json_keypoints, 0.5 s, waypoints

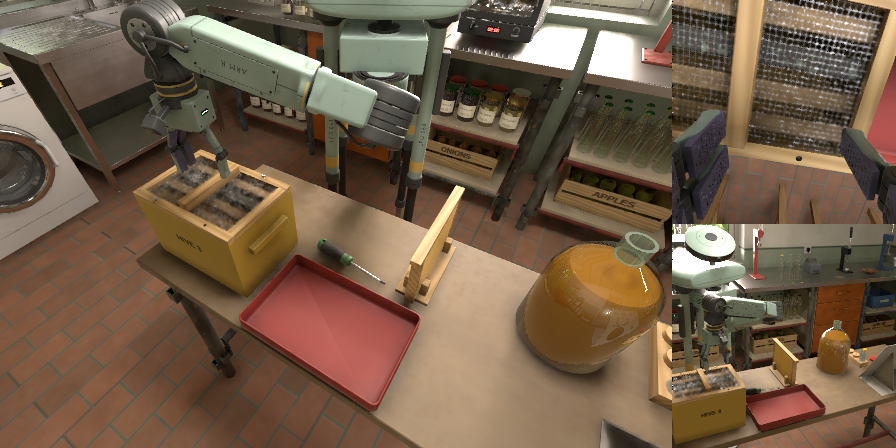R 552 -332 293, -1 0 -100, 26 97 0, 80. Base. Camera 1078 -5 686, -70 -9 -71, -12 99 -1
{"arm": {"points": [552.7, -332.2, 412.8, 538.9, -379.8, 292.7, 564.5, -283.5, 293.0]}, "base": [0.0, 0.0, 0.000]}

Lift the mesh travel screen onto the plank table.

{"arm": {"points": [561.7, -385.4, 429.5, 539.7, -430.0, 309.5, 582.4, -340.0, 309.5]}, "base": [0.0, 0.1, 0.000]}
